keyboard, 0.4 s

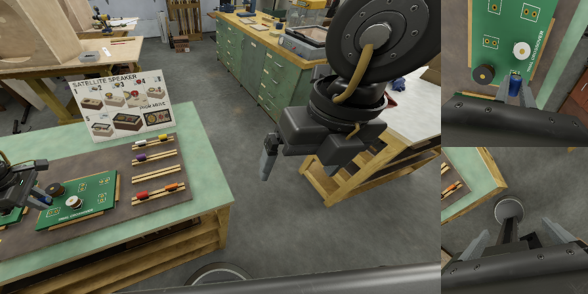R 136 241 160, 0 100 0, 100 0 8, 110. L -545 489 208, 1 100 0, 34 -1 -94, 20. Base. Camera 585, 0 75 67, 100 0 0

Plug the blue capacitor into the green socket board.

L> a9 f11 s4 x20
